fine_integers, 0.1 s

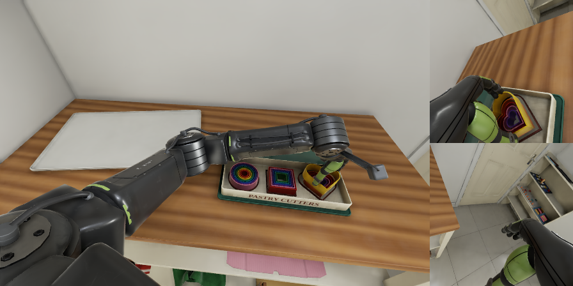R 330 -484 270, 1 0 -100, 87 -49 1, 96, tips 15 -12 123, 21 106 124, 4 106 125, -13 107 122, -28 104 102. L 552 -65 64, 2 1 -100, -91 42 -2, 77, tips 14 -1 125, 23 -93 126, 7 -91 125, -10 -43 56, -22 -42 51. Base. Head 30 44. Camera 93 38 522, 62 36 -69, 50 -87 0
32960,-48379,27002,27045,15911,108,9600,1496,-1204,12306,2110,10565,12424,396,10633,12532,-1254,10669,12163,-2815,10436,10223,55211,-6490,6438,-16766,26304,-116,7662,1438,-67,12475,2321,-9350,12604,672,-9110,12497,-992,-4326,5563,-2166,-4175,5112,0,0,0,5216,7676

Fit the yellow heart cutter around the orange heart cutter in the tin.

32951,-48354,27018,27031,15902,118,9600,1492,-1200,12307,2112,10562,12425,393,10631,12533,-1256,10666,12164,-2816,10434,10224,55164,-6541,5919,-16766,26304,-131,6180,1487,-1164,12580,2171,-8823,12666,730,-8612,12502,-1024,-4272,5577,-2126,-4174,5114,-1,-1,1,5234,7673
